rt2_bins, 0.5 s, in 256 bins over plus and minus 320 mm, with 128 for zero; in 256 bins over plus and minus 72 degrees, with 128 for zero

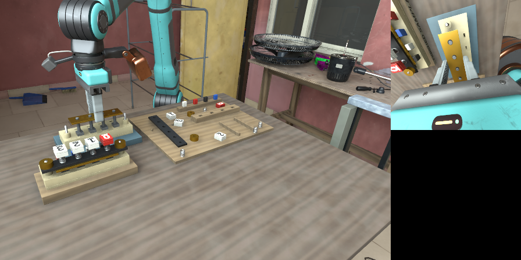R 414 -621 91, 0 0 -100, -97 25 0, 35. Camera 1017 -971 402, -55 69 -47, 77 64 5

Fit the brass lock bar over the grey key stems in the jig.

0 128 128 123 128 128 128 255
